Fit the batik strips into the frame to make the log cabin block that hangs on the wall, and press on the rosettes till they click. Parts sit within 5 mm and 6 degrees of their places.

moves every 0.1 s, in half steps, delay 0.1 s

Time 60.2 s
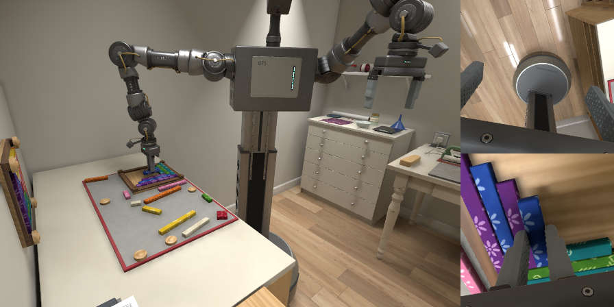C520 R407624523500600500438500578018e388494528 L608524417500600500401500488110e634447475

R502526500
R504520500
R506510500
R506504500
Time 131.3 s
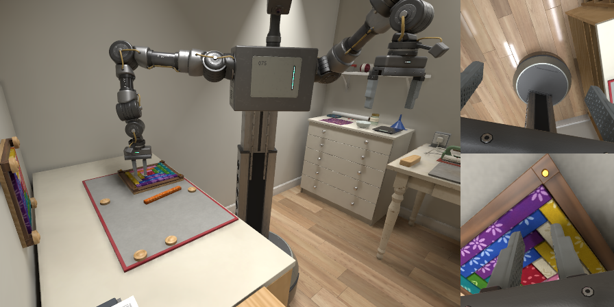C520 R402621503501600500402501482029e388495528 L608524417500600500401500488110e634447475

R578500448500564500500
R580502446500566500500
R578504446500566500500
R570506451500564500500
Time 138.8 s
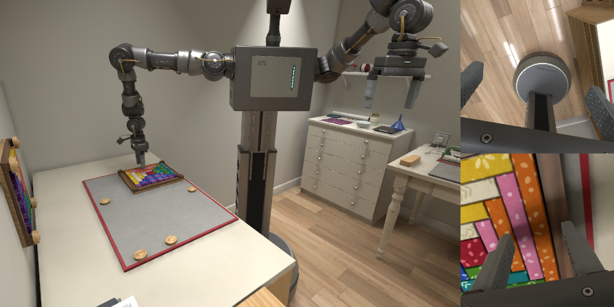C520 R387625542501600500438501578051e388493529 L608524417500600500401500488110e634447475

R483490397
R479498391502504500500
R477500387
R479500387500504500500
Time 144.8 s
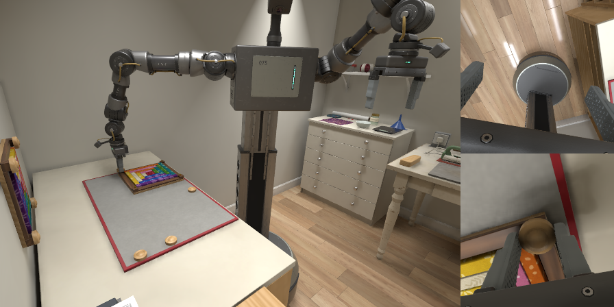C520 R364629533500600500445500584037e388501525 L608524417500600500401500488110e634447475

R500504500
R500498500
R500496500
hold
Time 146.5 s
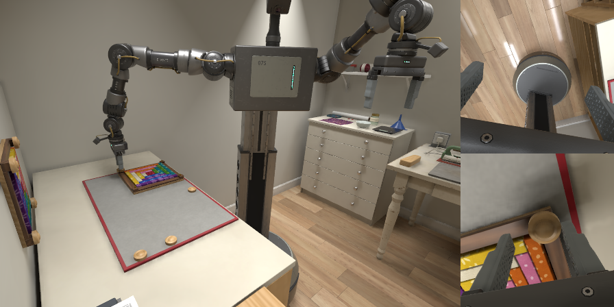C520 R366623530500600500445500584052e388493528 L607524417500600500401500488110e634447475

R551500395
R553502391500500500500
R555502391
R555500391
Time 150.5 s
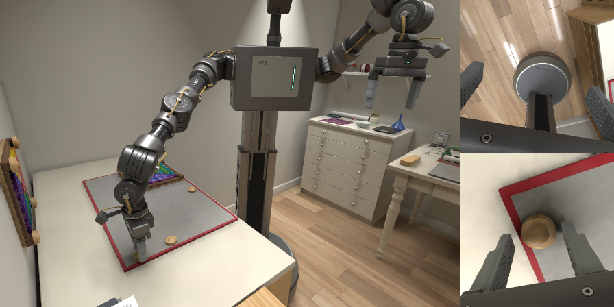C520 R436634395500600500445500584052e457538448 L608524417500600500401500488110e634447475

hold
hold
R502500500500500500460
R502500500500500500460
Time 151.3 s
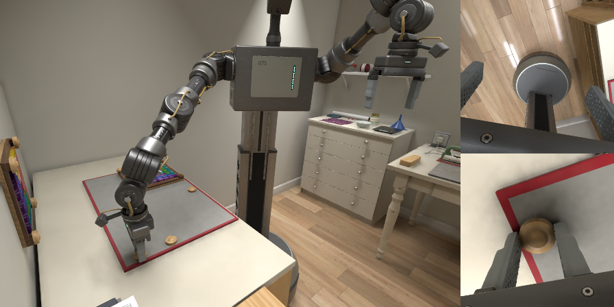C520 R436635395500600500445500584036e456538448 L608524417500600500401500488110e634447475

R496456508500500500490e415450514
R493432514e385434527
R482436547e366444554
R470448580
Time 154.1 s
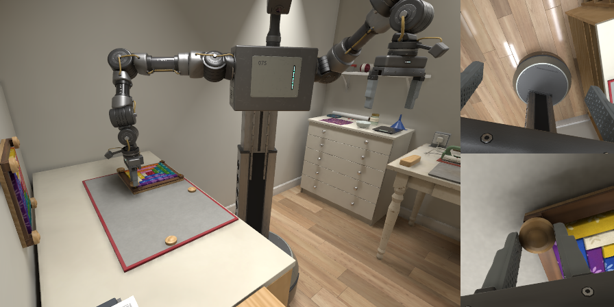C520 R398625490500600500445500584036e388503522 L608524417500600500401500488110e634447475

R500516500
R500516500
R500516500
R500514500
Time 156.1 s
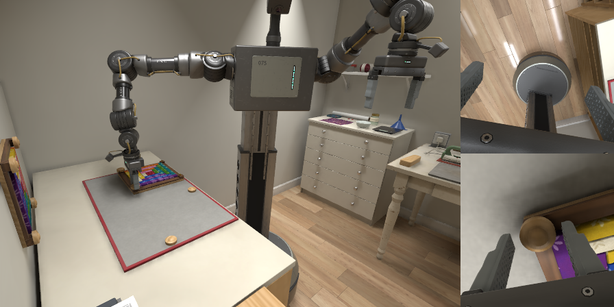C520 R399628490500600500445500584052e388505520 L608524417500600500401500488110e634447475

R513456481
R532456456
R551478430
R566496409
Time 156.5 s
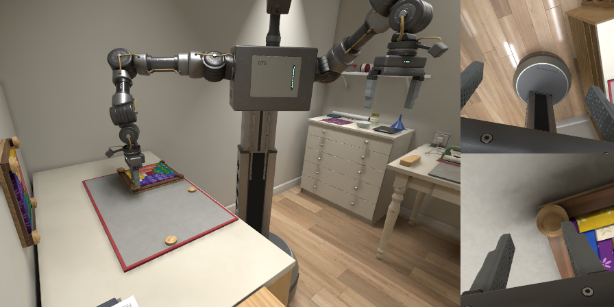C520 R403621484500600500445501584052e388502522 L608524417500600500401500488110e634447475

R569502399
R571502398e522548415
R571500398
R573496398
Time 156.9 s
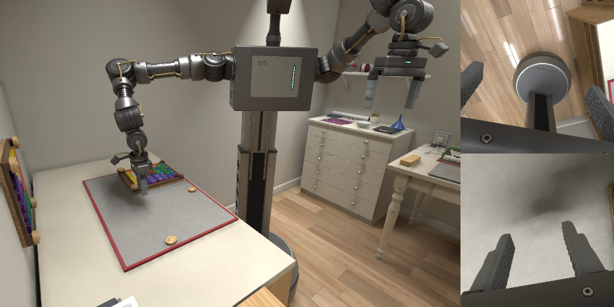C520 R417622465500600500445500584052e391512508 L608524417500600500401500488110e634447475

R573498402
R573500400
R571500398
R571500398
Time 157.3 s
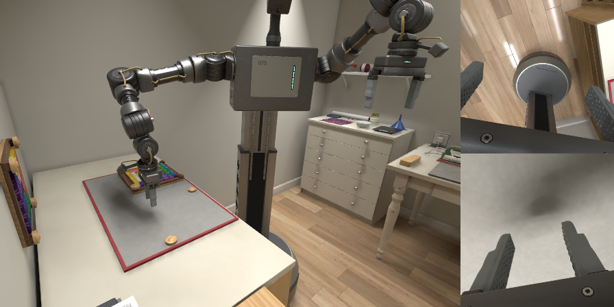C520 R432621445500600500445500584052e399520490 L608524417500600500401500488110e634447475

R571500398e570520405
R571502400
R571504400
R566508411
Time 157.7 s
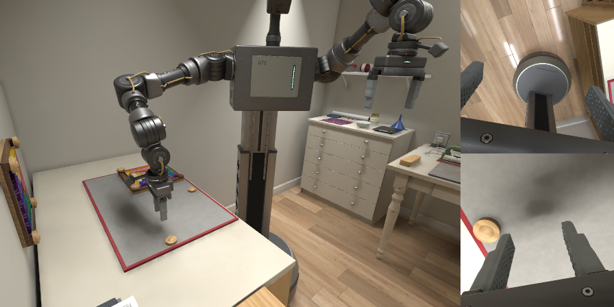C520 R446621425500600500445500584052e413524472 L608524417500600500401500488110e634446475

R555510425
R532508454
R513504481
hold
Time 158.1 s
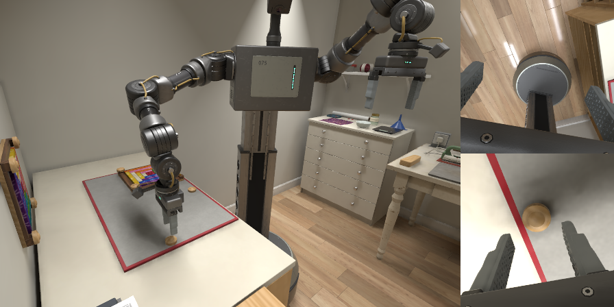C520 R456623412500600500445500584052e427528460 L608524417500600500401500488110e634446475

R498498502
hold
hold
R500534500
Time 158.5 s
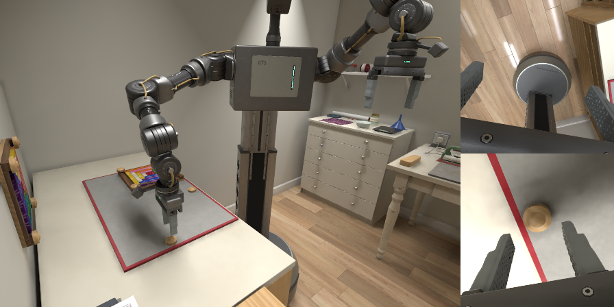C520 R455623412500600500445500584052e427528459 L608524417500600500401500488110e634446474

R500562500
R500568502
R500546500
R498524500
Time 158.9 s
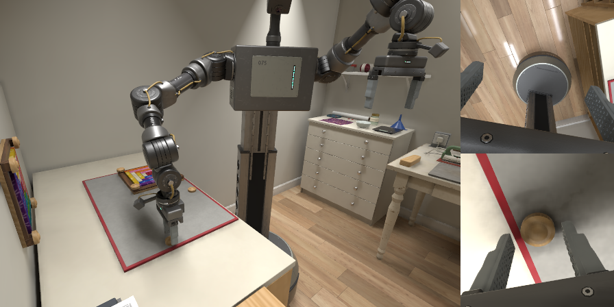C520 R456633412500600500445500584052e430533459 L608524417500600500401500488110e634446474

R500508500
hold
hold
hold
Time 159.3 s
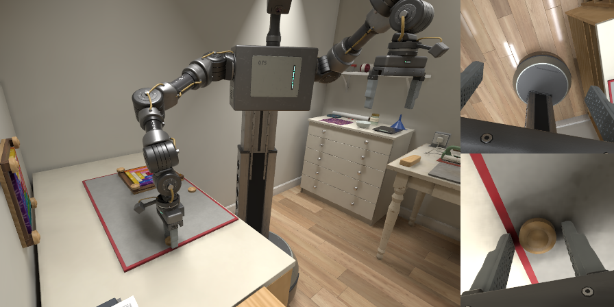C520 R455635412500600500445500584052e432535459 L608524417500600500401500488110e634446474

R500500500500500502460
R500500500500500502460
R500498500500500500460
R500498502500500500460
R500498502500500500462
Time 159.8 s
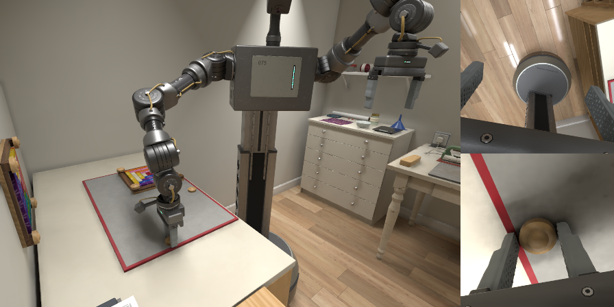C520 R455635412500600500445500584038e432535459 L608524417500600500401500488110e634446474

R500500500
R500480504
R500446510
R496426532
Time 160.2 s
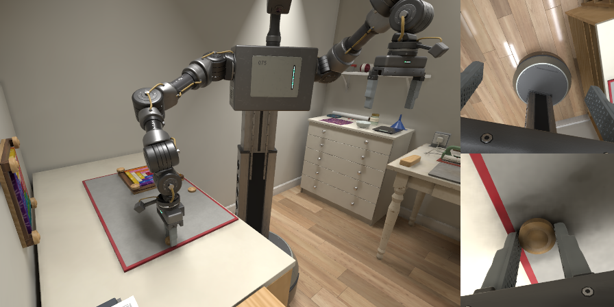C520 R455635412500600500445500584037e431534459 L608524417500600500401500488110e634447474

R491432568
R489454599e425468556
R485480615
R486496617
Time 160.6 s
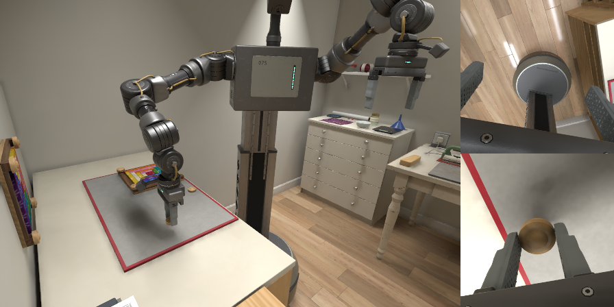C520 R454622424499600499445500584037e419527466 L608524417500600500401500488110e634447475

R488502617
R489502615
R488502617
R488500617
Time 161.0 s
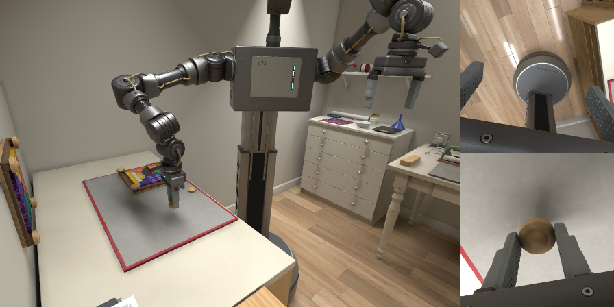C520 R451621447499600499445500584037e407525479 L608524417500600500401500488110e634447475

R488500617
R486500617
R488500617
R488500617
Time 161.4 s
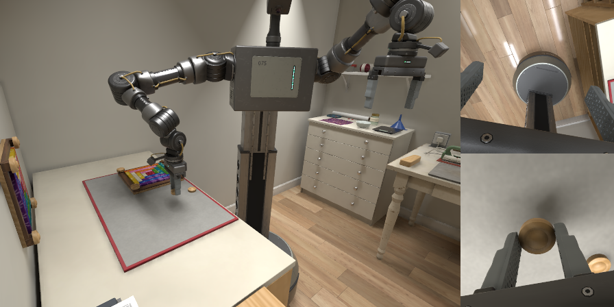C520 R448621470499600500445500584037e399523492 L608524417500600500401500488110e634447475

R488500617
R487500615
R489500615
R489504615
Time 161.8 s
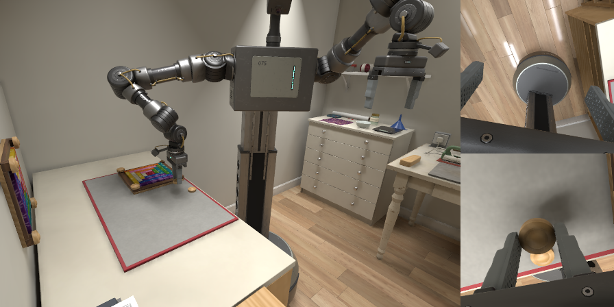C520 R445621493500600500445500584037e393519505 L608524417500600500401500488110e634447475

R489508615
R489512607
R492516590
R493516562
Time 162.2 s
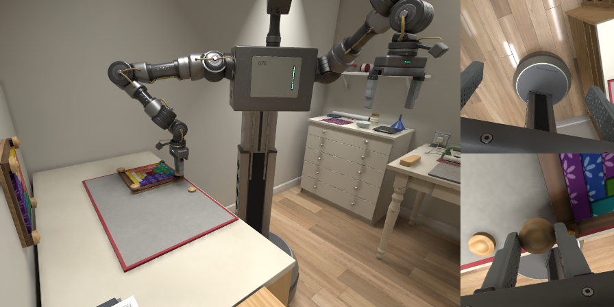C520 R442623516499600500445499584037e389513517 L608524417500600500401500488110e634447475

R495510530
hold
hold
hold
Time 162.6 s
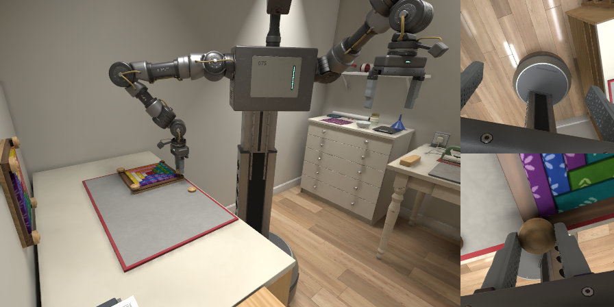C520 R441625524500600500445500584037e389513519 L608524417500600500401500488110e634447475

hold
hold
R502508500
R502516500
R500518502
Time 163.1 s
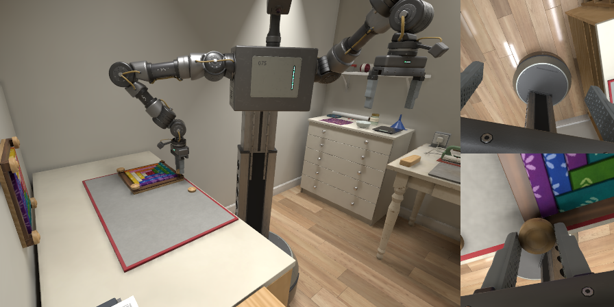C520 R441625524500600500445500584037e389513519 L608524417500600500401500488110e634447475

R500518502
R500518502
R500518500
hold
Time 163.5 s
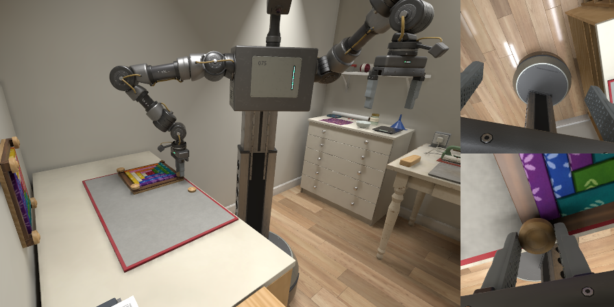C520 R441629524500600500445500584037e389516518 L608524417500600500401500488110e634447475

hold
hold
hold
R500504500
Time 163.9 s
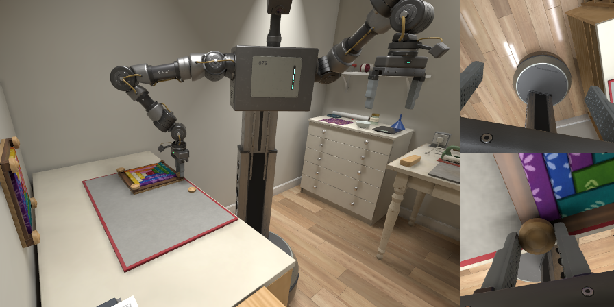C520 R441629524499600500445500584037e389516518 L608524417500600500401500488110e634447475

R500498500
R500496500
hold
hold
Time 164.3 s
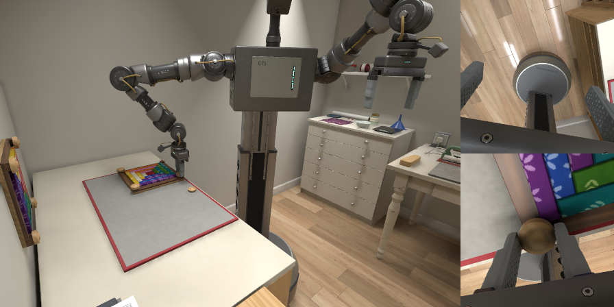C520 R441629524500600500445500584037e389516518 L608524417500600500401500488110e634447475

hold
R500496500500498500515
hold
R500496502500500500500
hold
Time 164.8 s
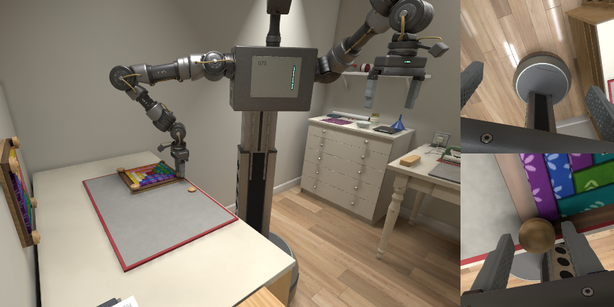C520 R441628524500600500445500583052e389516518 L608524417500600500401500488110e634447475

R502486496
R503460482
R512452457
R525470429
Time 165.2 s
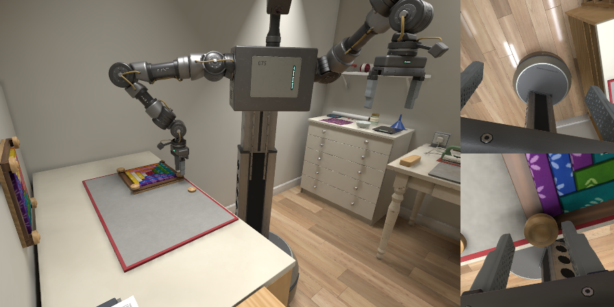C520 R442624522500600500445500584052e389513519 L608524417500600500401500488110e634447475

R542492410e517550431
R557504403
R566508413
R567512435
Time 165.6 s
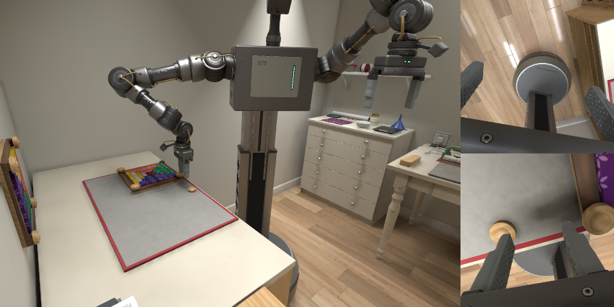C520 R451622505500600500445501584052e392520508 L608524417500600500401500488110e634447475

R552508459
R529504483
hold
hold
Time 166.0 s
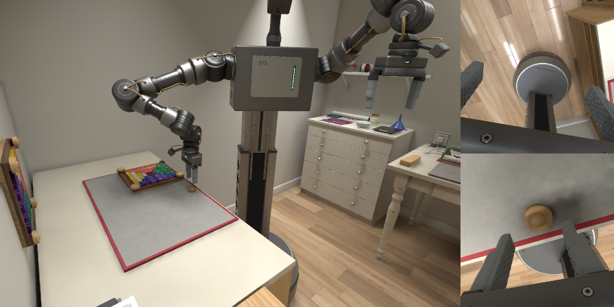C520 R460623498500600500445500584052e401530492 L608524417500600500401500488110e634447475

hold
R500534502
R500564500
R498568502
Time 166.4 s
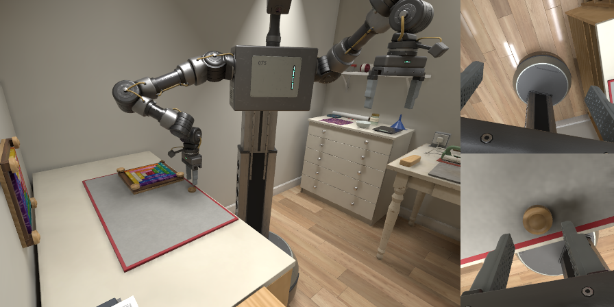C520 R460627498500600500445500584052e401532492 L608524417500600500401500488110e634447475

R498546500
R498522500
R500508500
hold
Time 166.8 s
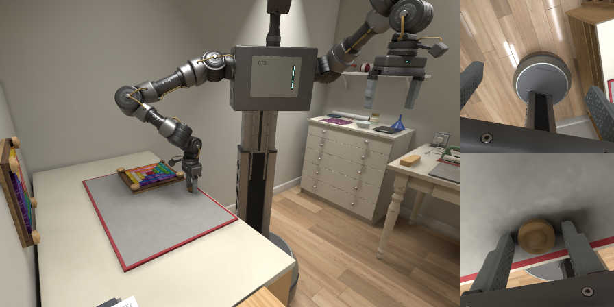C520 R460635498500600500445500584052e402536494 L608524417500600500401500488110e634447475

hold
hold
R500500500500500500460
R500500500500500500460
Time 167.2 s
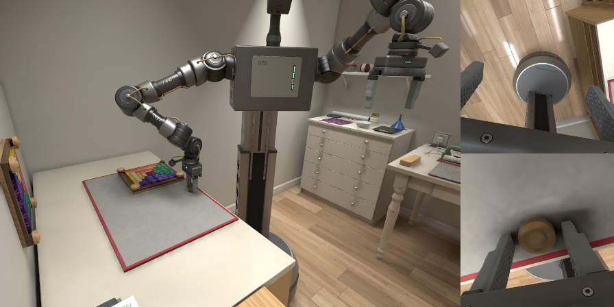C520 R460635498500600500445500584052e402536495 L608524417500600500401500488110e634447475

R500500500500500500460
R500498500500500500463
hold
hold
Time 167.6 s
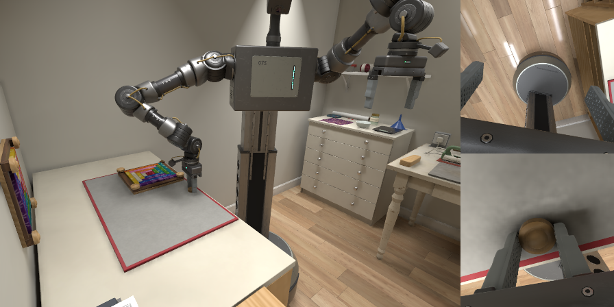C520 R460635498500600500445500584036e402536495 L608524417500600500401500488110e634447475

R496480502
R490446504
R469426512
R435434525
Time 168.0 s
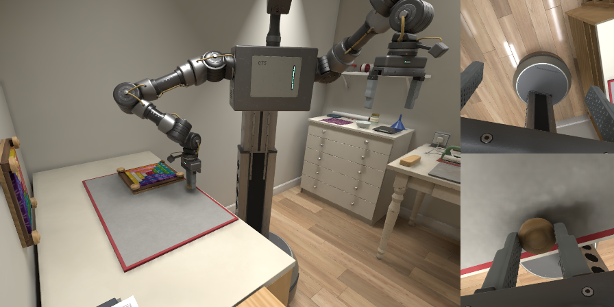C520 R458629498500600500445500583036e401533495 L608524417500600500401500488110e634447475

R408456542
R396480555500500498500
R397494565
R401500573
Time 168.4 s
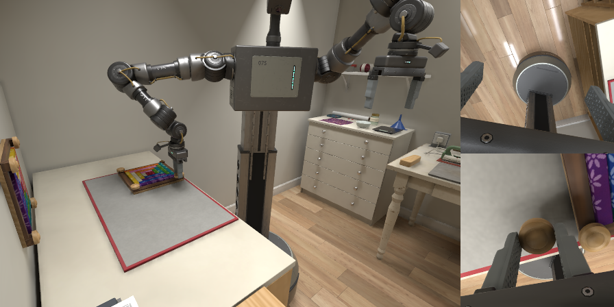C520 R441621507500600500445500584036e390515512 L608524417500600500401500488110e634447475

R410498578
R418498586e497434558
R424498594
R433500601
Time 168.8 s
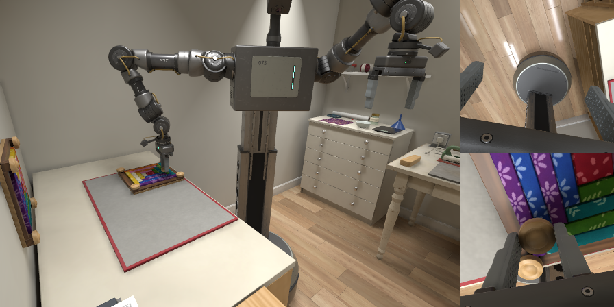C520 R423621523501600500445500584036e388498527 L608524417500600500401500488110e634447475

R441500609
R451500608e500496496
R461502610e499526476
R473506613e498560466
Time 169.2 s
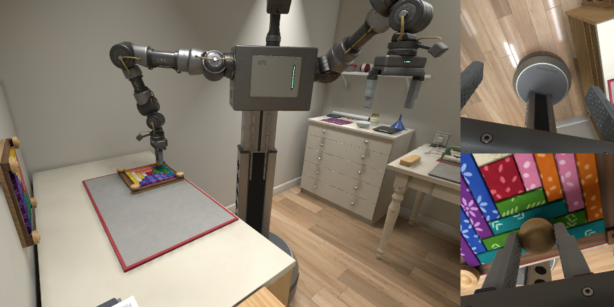C520 R411621544501600500445500584036e388493530 L608524417500600500401500488110e634446474

R483512609
R490518595
R497520566
R502512534
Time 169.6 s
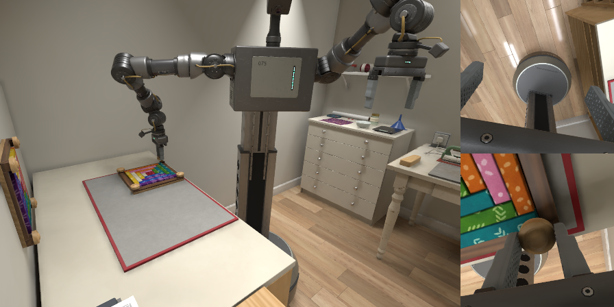C520 R407624564501600500445500584036e388507526 L608524417500600500401500488110e634447475

R502502510500500502500
hold
hold
R500508498
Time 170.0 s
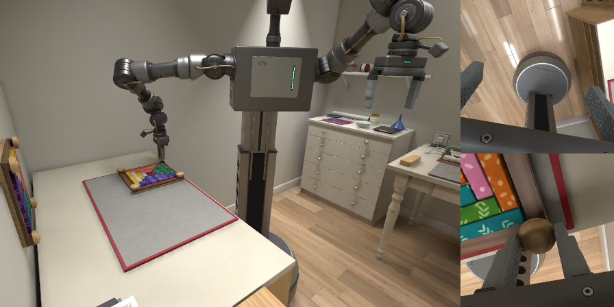C520 R407625567500600500445500584036e388512526 L608524417500600500401500488110e634447475

R500516500
R500520500e502514506
R500518500e502512508
R500516500e502512506
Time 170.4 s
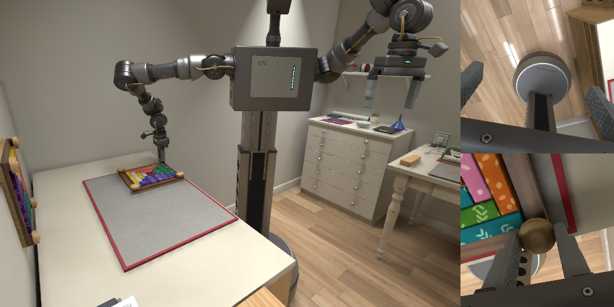C520 R407628567500600500445500584036e388514527 L608524417500600500401500488110e634447475

R500518498e502514504
hold
hold
hold
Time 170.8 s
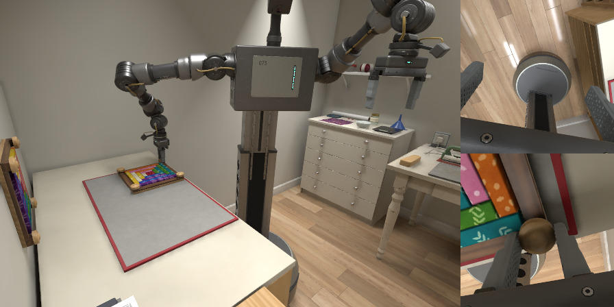C520 R407629567500600500445500584036e388515527 L608524417500600500401500488110e634447475

hold
R500504498
R500498498
R500496500
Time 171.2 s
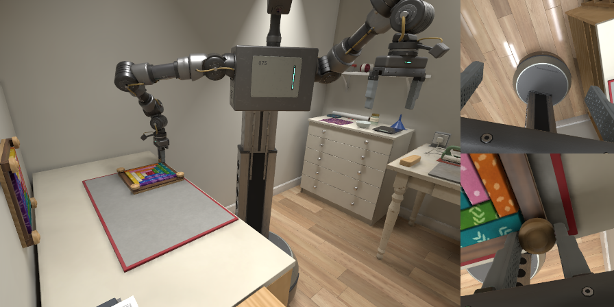C520 R407629567500600500445500584036e388515527 L608524417500600500401500488110e634447475

hold
hold
hold
R500496500500500500514
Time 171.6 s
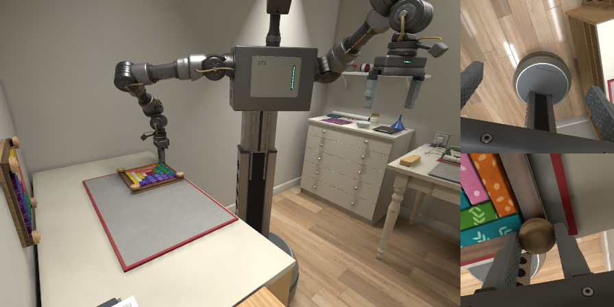C520 R407629567500600500445500584036e388515527 L608524417500600500401500488110e634447475

hold
hold
hold
R500488498
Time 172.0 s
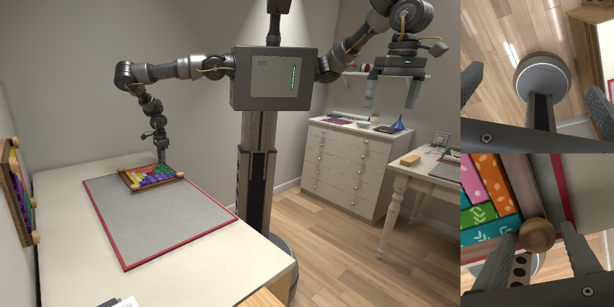C520 R407628567500600500445500584050e388515527 L608524417500600500401500488110e634447475

R500466496
R496442490
R491424480
R484416469
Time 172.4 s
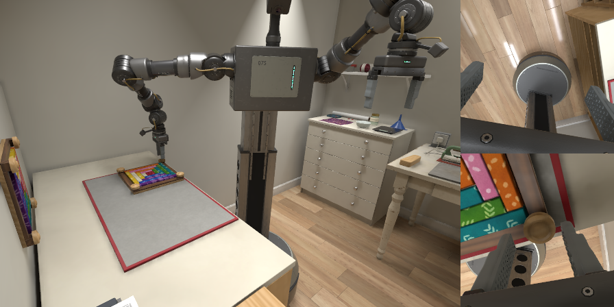C520 R407621565500600500445500584050e388509526 L608524417500600500401500488110e634447475

R478418457
R473428445
R469438433
R464448426
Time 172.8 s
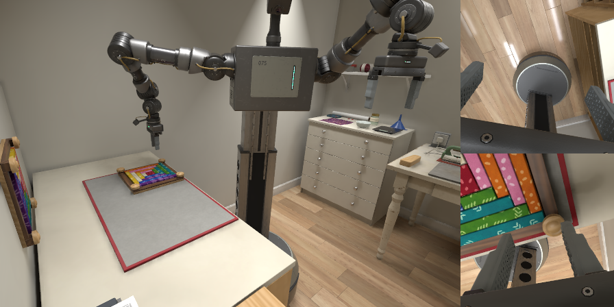C520 R402605556500600500445500584050e389487523 L608524417500600500401500488110e634447475

R460460422
R458470418
R458480416
R460486420
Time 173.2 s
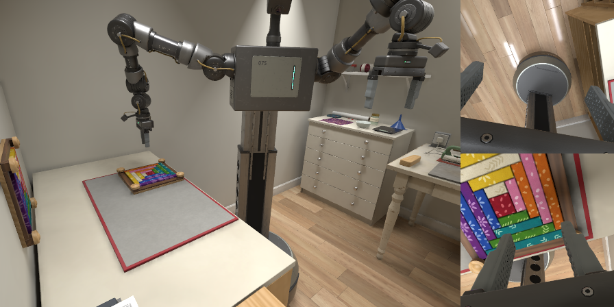C520 R395598540500600500445500584050e394470519 L608524417500600500401500488110e634447475

R469492433
R478496455
R489500480
R496500496
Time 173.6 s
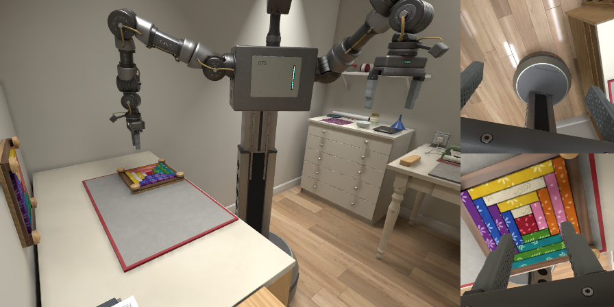C520 R389596528500600500445500584050e397465515 L608524417500600500401500488110e634447475

hold
hold
hold
hold
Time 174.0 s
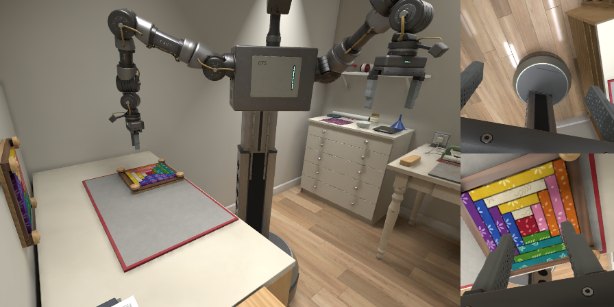C520 R389596528500600500445500584050e397465515 L608524417500600500401500488110e634447475

hold
hold
hold
hold
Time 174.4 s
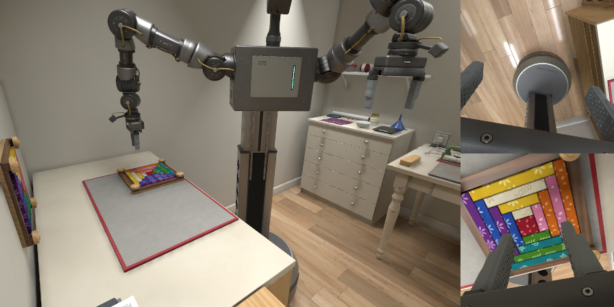C520 R389596528500600500445500584050e397465515 L608524417500600500401500488110e634447475

done
